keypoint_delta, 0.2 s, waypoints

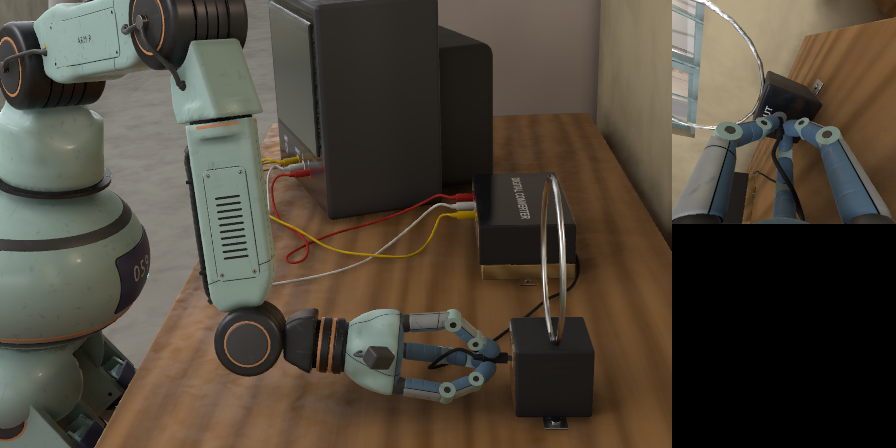R 129 521 937, 99 14 -7, -13 98 12, 4, tips 0 -15 146, 4 4 144, -7 6 145. Base. Camera 569, -2 35 94, 100 6 0

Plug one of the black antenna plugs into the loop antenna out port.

R512500502502493498498511488t500521488i478486483m522486484 B501501500
